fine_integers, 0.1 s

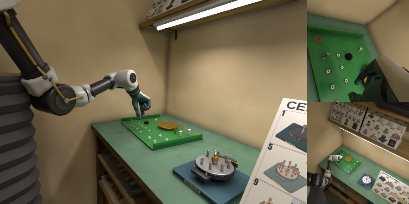R 574 -249 86, 1 -19 -98, 100 6 0, 7, tips 15 31 124, 15 63 125, 6 43 74, -10 40 66, -22 39 60. Base. Camera -162 -671 323, 88 43 -19, 44 -90 4
57406,-24898,8631,20601,21785,-1936,676,1510,3131,12436,1538,6276,12495,614,4338,7439,-971,3996,6617,-2154,3887,5967,0,0,0

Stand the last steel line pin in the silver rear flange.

60283,-19466,8450,19147,22898,-1863,665,1508,3084,12447,1518,6327,12498,649,4329,7372,-974,3988,6614,-2135,3883,5967,-1,-4,-1
